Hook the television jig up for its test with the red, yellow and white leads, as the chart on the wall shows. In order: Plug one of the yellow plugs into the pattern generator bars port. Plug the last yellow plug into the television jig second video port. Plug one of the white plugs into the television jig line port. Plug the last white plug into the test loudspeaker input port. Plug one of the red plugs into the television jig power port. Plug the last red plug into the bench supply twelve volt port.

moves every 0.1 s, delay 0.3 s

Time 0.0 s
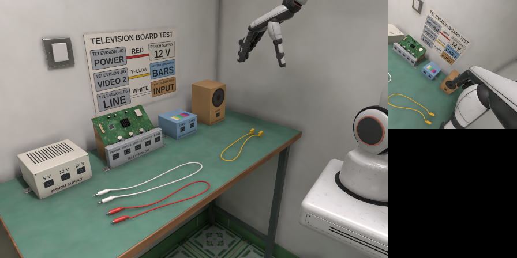C525 R563543501500600500422500563136t521485675i530648677m506649678r482650673l460647646e627479387

hold
Ri499500500m500497500
Ri497500500m500473498r500485502l500497502
Ri494500500m501438479r501441491l502469509
Ri493500499m502423446r502416458l509424494
Rm503444439r503429424l511414454
Rm502477457r501468434l507445436
Rr501494465l501486451
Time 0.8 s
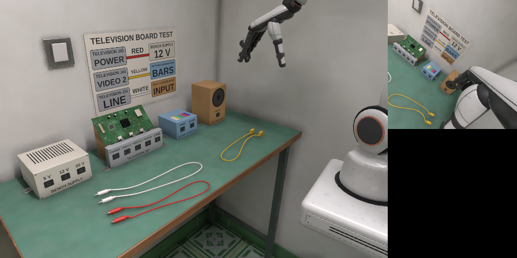C525 R563543501500600500422500563134t521485675i528648677m506631677r482640674l460645647e627479387

R500500500m500499491l500502478
Ri499501500m500500493r501500497l501501492
R500498500500503500500t500506501i499496500l501500495
R500495501500507501500t500511501i500490500
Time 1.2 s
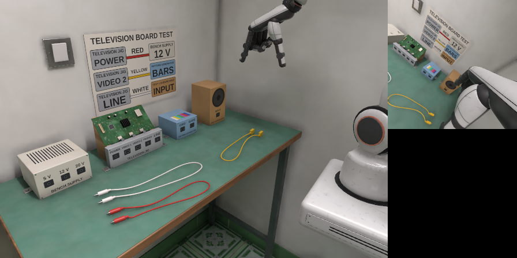C525 R563543501500600500422500563097t521484675i522643678m509562612r485557596l470554594e627479387

R500498501500511501500t500513501i500488500
R500504501500515502500t500513500i500489500
R500510501500517502500t500512500i500488500
R500513500500518501500t500512500i500488500
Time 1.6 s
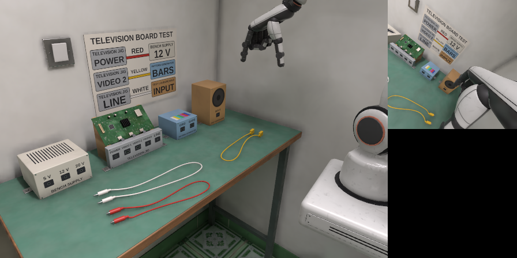C525 R563542501499600500425500566088t522490676i521638678m509562605r486557593l470555585e628480387

R500514500500518501500t500513500i500489500
R499515501500518502500t500512500i500488495
R499516502501518502500t500510499i500488488
R499516501501518501500t500509494i501488481
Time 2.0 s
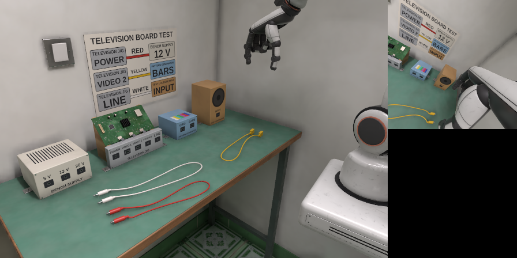C525 R563545501497600499441499581067t522505676i521624678m509562605r486557593l470555585e630480384

R500515500501518501500t500510487i502489484
R500515501501518501500t500509485i502490491
R499516501501518501500t500503491i502490497
R499516501501518501500t501506490i501494499
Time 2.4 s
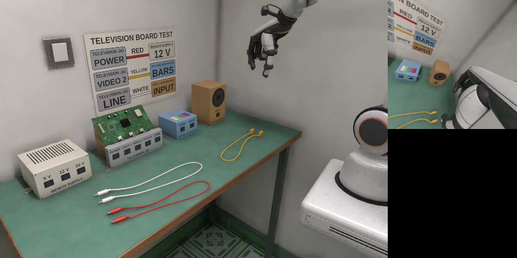C525 R562552502494600500466498594044t522519676i522607669m509562605r486557593l470555585e633481383

R499517500501518501500t502510493i501494500
R499516501501518501500t502511495i500495500
R499516501501518501500t501508498i500495500
R499517501501518501500
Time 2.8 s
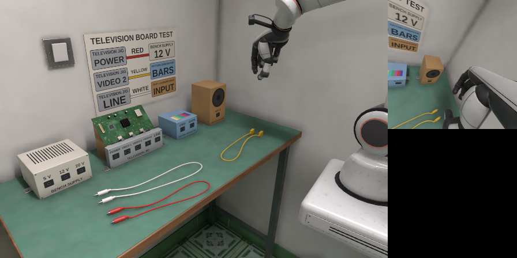C525 R562560503492600503496496600027t522530660i524593657m509562605r486557593l470555585e634480386

R499516501501518500500
R499516501501518500500t500501500
R499516501501518501500
R499516500501518501500t500502501
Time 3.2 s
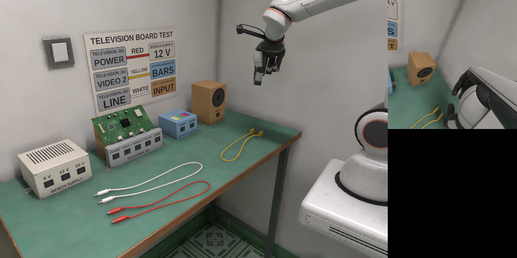C525 R562567503491599508524495597013t524541654i525589657m509562605r486557593l470555585e631479391

R499516500501518500500t500499500
R499516501501518500500t501503499i501496499m500500499r500501499l501500499
R498517501502518500500t500503500i500499500m500500501r500500501l501500500
R499516501502518500500t501504499i501497499m500500499r500501500
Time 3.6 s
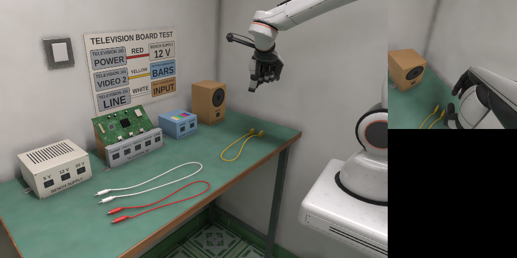C525 R561574504492599512550494587012t524542655i525588657m509562605r486557593l470555585e625478399

R499516501501517500500t500502500i499501500m500500501r500500501
R499516501501518500500i500501500
R499516501501518500500
R498516501501518500500
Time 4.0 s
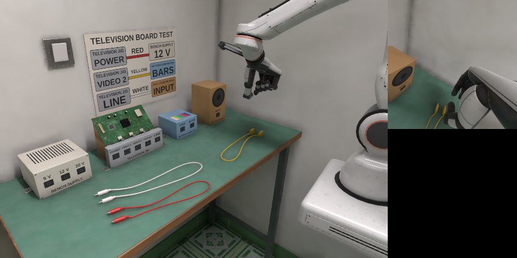C525 R561580505495599516569492572008t524545654i525587657m509562605r486557593l470555584e615479407

R498516501501518500500
R498516501502518500500
R499516501502518500500
R499516501501517500500
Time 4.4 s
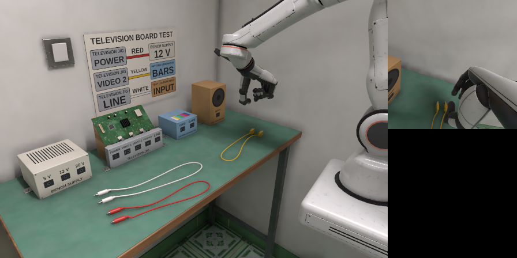C525 R560588505500598519588491547007t524546654i525588657m509562605r486557594l470555585e605481416

R499516501501518500500
R499516501502518499500
R499516501502518499500
R499516502501517500500
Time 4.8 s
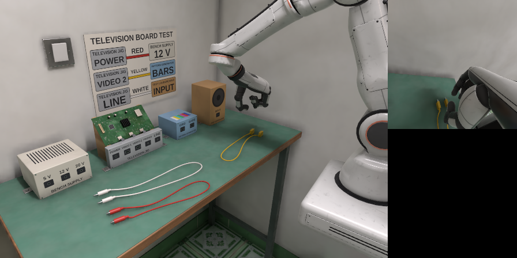C525 R559595506506598521597490521007t524546654i525588657m509562605r486557594l470555585e594486424

R499515502501517500500
R499515502501518499500
R498516501501518499500
R499517502501518499500
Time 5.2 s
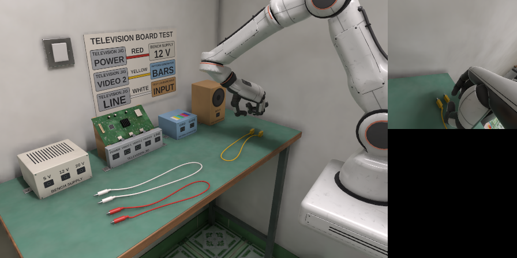C525 R559602506513597521599488493007t524546654i525588657m509562605r486557594l470555585e586493433

R500517502501517499500
R499517502501516500500
R499517501501513500500
R500515501500510500500
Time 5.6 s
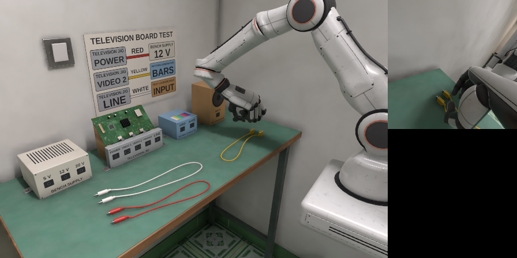C525 R558608507520596519594487469007t524546654i525588657m509562605r486557594l470555585e578502442

R500510500500505500500
R501504500
R501500500500500501500
hold
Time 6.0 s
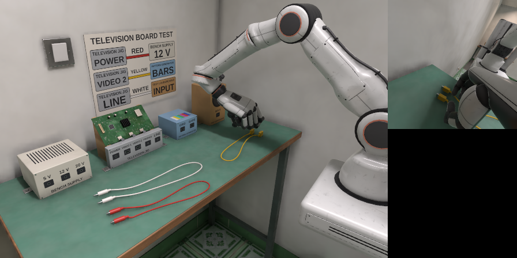C525 R558616508526596514584486447007t524546654i525588657m509562605r486557594l470555585e575510449

hold
hold
hold
hold
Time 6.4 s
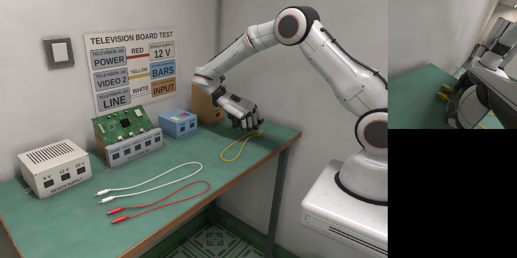C525 R558618508526596514583486446007t524546654i525588657m509562605r486557594l470555585e575511450

hold
R501499499
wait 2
R502499500
R508502502500501500500
R514505505
R517507506500502500500
R516508505
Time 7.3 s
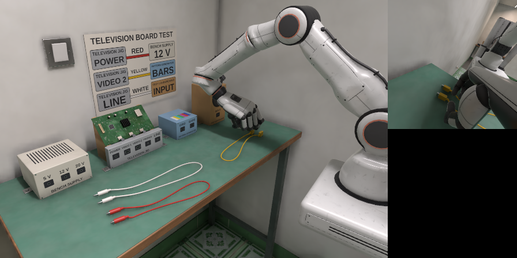C525 R558618508525596514583486446007t524546654i525588657m509562605r486557594l470555585e575510450

R513510504
R507511502
R503511501i499501501
R502512500
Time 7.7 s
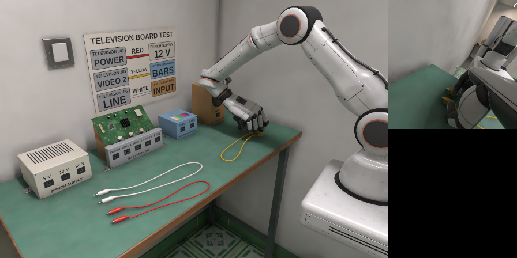C525 R565621510526596513582486444007t524546654i525587656m509562605r486557594l470555585e577510452

R502512500500500501500i498504504
Ri498505506
Ri498506507
Ri498507508
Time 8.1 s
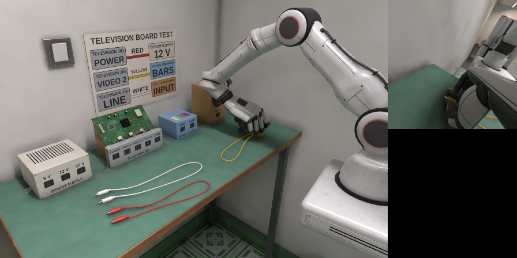C525 R566623511527595513581485444005t524546654i526584652m509562605r486557594l470555585e577512453

Ri497508508
Ri497509508
Ri497510508
R503511498501500502500t500503501i498505506
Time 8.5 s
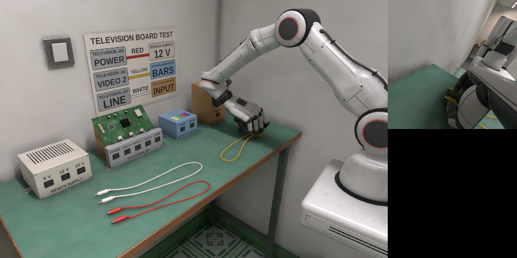C525 R565623511527595513581484444005t524546654i526584654m509562605r486557594l470555585e576512454

Rt500505501i500499503
Rt500505500i500497502
Rt500505500i500498502
Rt500500499i499503502
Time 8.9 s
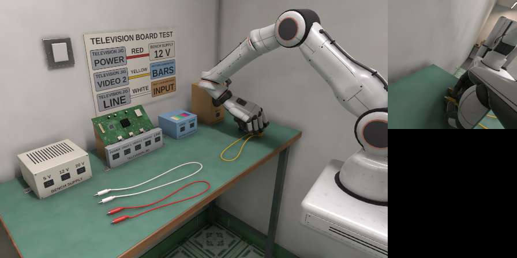C525 R565622511528595513581484444005t524547654i526584655m509562605r486557594l470555585e576513454

Rt500502498i499502501m500500499r500500499l500500499
Rt501504498i500500501m500500496r500500496l500500497
R503510499t501505497i500499501m500499495l501500496
Rt501505498m500500495r500500496l501501496
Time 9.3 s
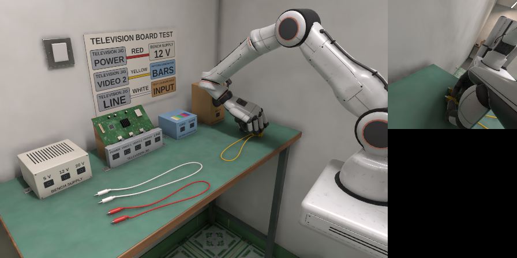C525 R566623511527595513581484443000t524551655i527580654m509562605r486557594l470555585e576512454

Rm500500495r500500496l501501496
Rm500500496r500500496l501501496
Rm500500496r500501496
Rm500500496r500501496l500501497
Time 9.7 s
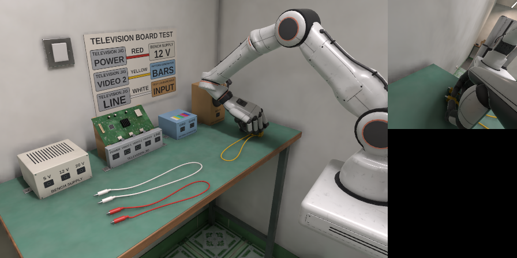C525 R566623511527595513581484443000t525551654i527579652m509561600r486557590l470556581e576512454

hold
R504507499m500500496r499501496l500501497
R505504498501499503500
R504500498m500501497r499501497l500501498
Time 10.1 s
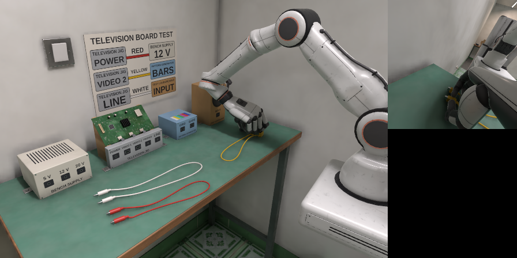C525 R566623511527595513581485443000t525551654i527579652m509562594r486557584l470557576e576512454

R504496499m500502498r500502498l500501498
R503491499
R502488499t500505498i500497500m500501499r500502499l500501499
R501489500501496501500t500502499i500497499r499502499
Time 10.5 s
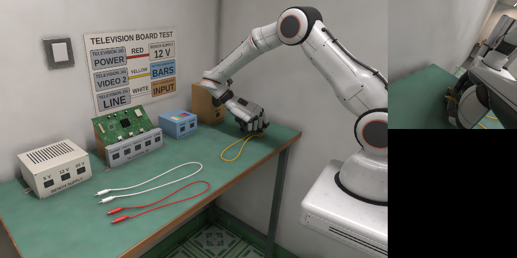C525 R566622511526596513582486444000t525551654i527579653m509562590r486558581l469558573e577511453

R502493501501491501500t500500501i500498500m500500501r499501501l501500501
R502497501501487501500m500499503r500500503l501499503
R503498501501484501500t500501500m500499504r500499503
R504499501501483502500t500502499i501498499l501499502
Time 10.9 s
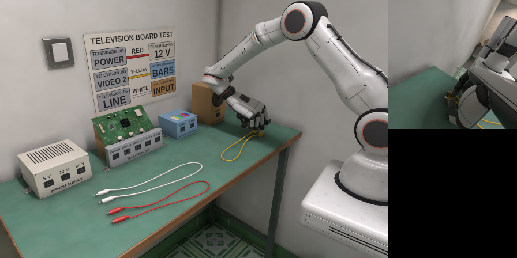C525 R567618511524596515584488447000t525553654i526580655m509564589r486561579l469560572e579507451

R504499501501482502500t500503499i501497499m500501500l501500500
R504500501501482501500i501497498m500501498r500501498l500500499
R504500501500482501500t500504499i500496498m500501497l500501498
R504499502500482502500t500504498r500501497
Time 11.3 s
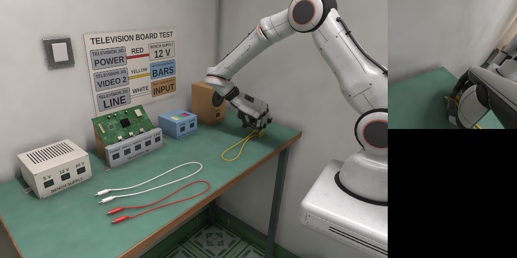C525 R568618512518596521593490466000t525552654i526579655m509562593r486560582l469558575e582501445

R504499502501482502500i500496498
R505499502501483502500t500506498i501495498m500500499
R505499502500483502500
R505499502500482502500l500500499
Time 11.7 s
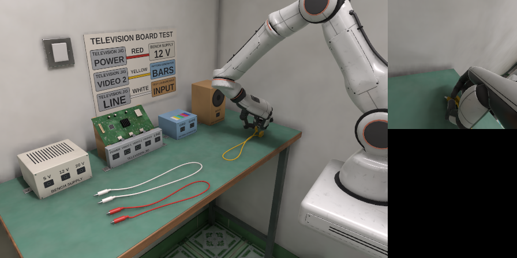C525 R569618514508597525600493496000t524552655i526579655m509564590r486561580l469559573e586495438

R504500502500482501500
R504500502500482501500
R504499503500482502500
R505499502500483502500
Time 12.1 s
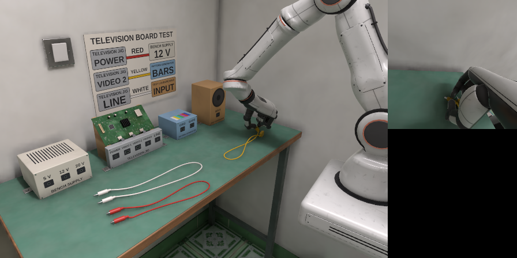C525 R570619515498597526597496523000t524552656i526578655m509564589r486561580l468559572e592490433

R505499502499483502500
R504499503499482501500
R504499503500482501500
R504500502500483502500
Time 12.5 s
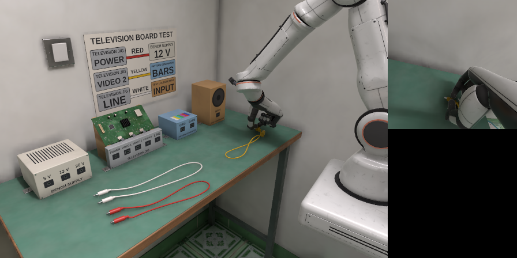C525 R571619516489597523587498549000t524552656i526578655m509564589r486561579l468559572e599486428

R504500502499485502500
R503501502499488501500
R502501502500491500500
hold
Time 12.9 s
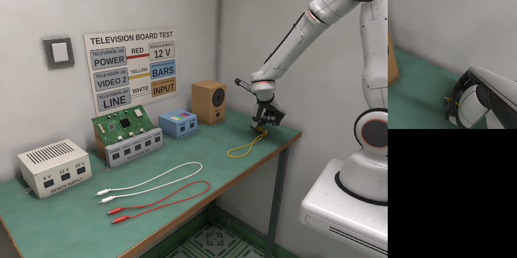C525 R572619517482597518571501570000t524552656i526578655m509564589r486561579l468559572e605483424

R501500500501499501500
Rt501505497l501500500
Rt501503498i500499500
Rm500500502r500500502l501499502
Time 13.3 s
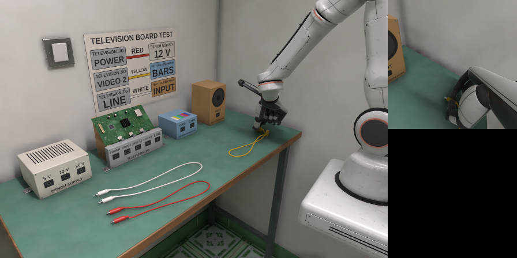C525 R572620518480597515563501578000t524552656i526578655m509564589r486561579l468559572e608482423

Rm500499504r500499503l501499503
Rm500499504r500499503l501499503
Rm500499503r500499502l501499502
hold
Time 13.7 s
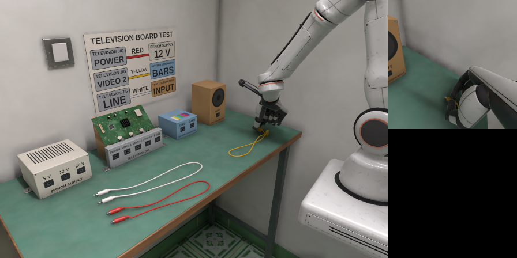C525 R572620518479597515563501578000t524552656i526579655m509564590r486560580l469559573e608482422

hold
R495501498
R491504496
R492509496
R495511498r500500501
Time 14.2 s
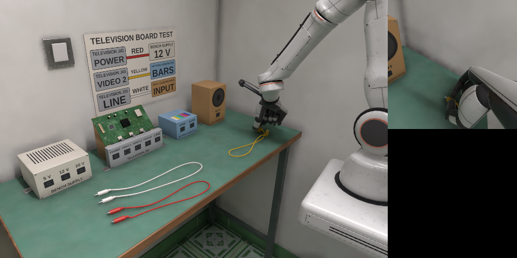C525 R572620518479597515563501578000t525552655i526579656m509562594r486559583l469557575e608482423

R497513499i501496498r500501500
R498515499t501504499i501497499m500501499
Ri500497500
Rm500501500r499500500
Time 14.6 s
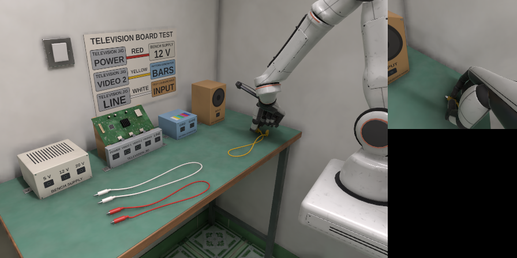C525 R569622516479596516563501577000t524552654i526581656m509562594r486559583l469557576e606483424

Rt501509497m500500501
Rm500499502r500499501l501500501
Rt501511496
Rt502512496i499502505m500500499r500500499l501501499
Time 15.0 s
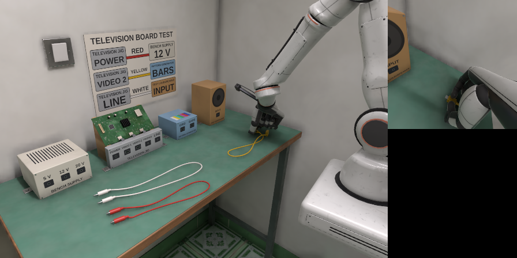C525 R568624516479596516563501578001t524547656i527575650m509563593r486560583l469557576e605483425

hold
Rt502513495i499501504m500500497r500501497l500501498
Rt502511495i499503504m499500500r500500499l501500500
Rt501506496i498508505m500500503r500499503l501498503
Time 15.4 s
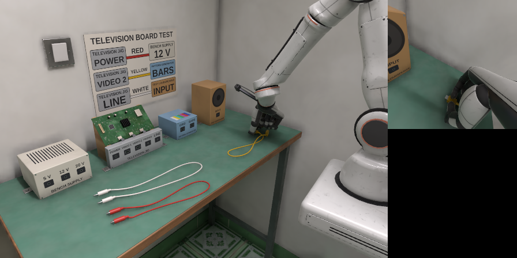C525 R568624516479596516563501578001t523546657i527575650m509562594r486559584l470558576e605484425

Rt501501498i497512506m500499511r500500506l501497505
Rt501500498i497513506r500499505l501498508
Ri497515508l500499506
Rt502501498i497514508m500500503r500500503l500501504
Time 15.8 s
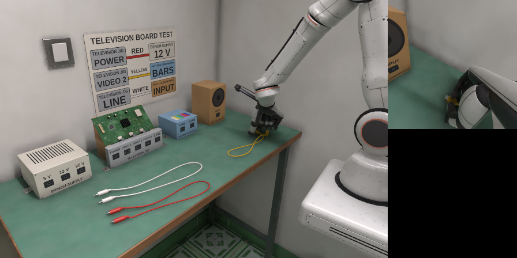C525 R568624516479596516563501578001t523546657i527575650m509562593r486559583l470558575e604484425

Ri497513508m500501503r500500503l500500502
Ri499502502
Rr500499502
Rt499500501r500499502
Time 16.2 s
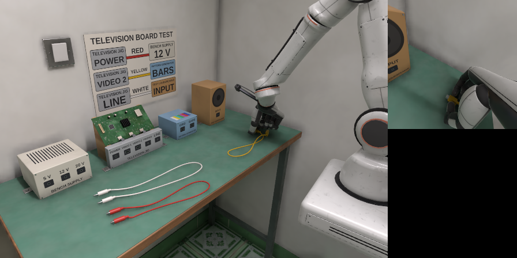C525 R569625516479597516563501578009t524545655i525589657m509561603r486559589l470555583e604484426

Ri499501502
Ri500501502r500499502
Rt500502499i500498499m500500499r500500501
R500507499t501504498i501496498m500499495r500500496l501501497
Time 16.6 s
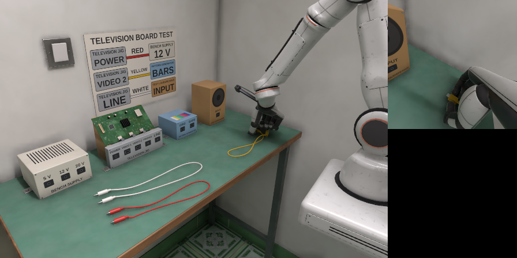C525 R569625516479597516563501578009t525546654i525589657m509562605r486558592l470555584e604484426

R500513499t500504498l501501496
R500516498i500496500m500500495
R500519498t500506500i500494500m500500495r500500496l501501496
R500519498t501509499i501492499r500500496
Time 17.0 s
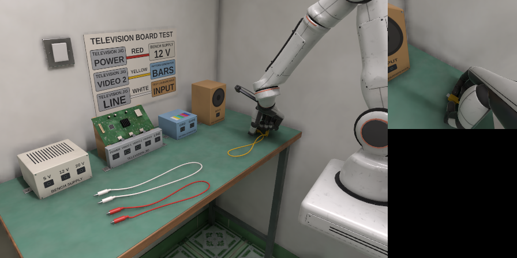C525 R569625516479597516563501577008t525546654i525588656m509562605r486557593l470555584e604484426

Rm500500496r499501496l500501497
R500519498i501492499m500500496r499501496l500501497
R500519498m500500496r500501496l500501497
Rt500507500i501494500m500500496r500501496l500501497
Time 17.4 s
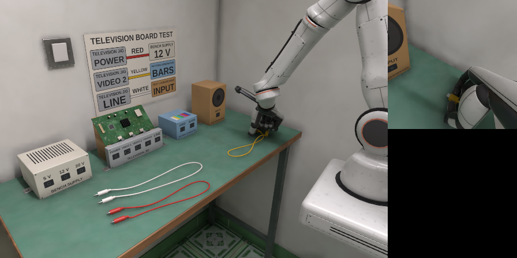C525 R569626516479596516563501578006t525547652i525587654m509562598r486558588l470557579e603484427

hold
Rm500501497r499502498l500501498
hold
Rt499506501m500502498r500502498
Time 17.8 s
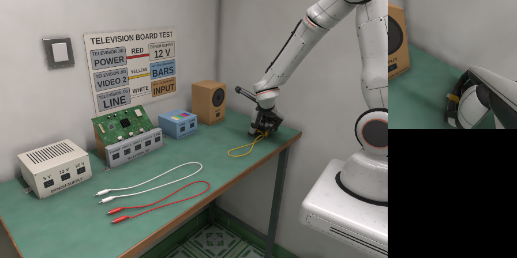C525 R569626517479596516563501578004t526548651i526585653m509562592r486559582l469558575e603484427

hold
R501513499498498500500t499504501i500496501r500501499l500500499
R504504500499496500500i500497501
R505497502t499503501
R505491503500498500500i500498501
